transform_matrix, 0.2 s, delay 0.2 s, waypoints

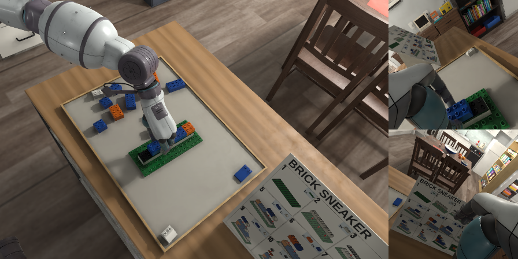R 670 -452 365, 0 0 -100, 100 0 0, 119, tips 21 -14 152, 30 130 154, 6 130 155. L 729 24 64, 1 -4 -100, -8 100 -4, 13, tips 22 -35 153, 23 -80 154, 9 -56 78. Base. Camera 505 -319 848, 37 36 -85, 82 -56 12
right matrix: 0.000 1.000 0.001 0.670 1.000 0.000 0.000 -0.452 0.000 0.001 -1.000 0.365; gripper: 0.119; thumb: 0.021 -0.014 0.152; index: 0.030 0.130 0.154; middle: 0.006 0.130 0.155
left matrix: -0.997 -0.078 0.011 0.729 -0.079 0.996 -0.035 0.024 -0.008 -0.036 -0.999 0.064; gripper: 0.013; thumb: 0.022 -0.035 0.153; index: 0.023 -0.080 0.154; middle: 0.009 -0.056 0.078
base: 0.000 0.000 0.000

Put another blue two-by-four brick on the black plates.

right matrix: 0.000 1.000 0.000 0.671 1.000 0.000 0.000 -0.452 0.000 0.000 -1.000 0.365
left matrix: -0.997 -0.075 0.007 0.729 -0.075 0.997 -0.033 0.022 -0.005 -0.034 -0.999 0.047; gripper: 0.000; thumb: 0.025 -0.059 0.146; index: 0.027 -0.055 0.145
base: 0.000 0.000 -0.001
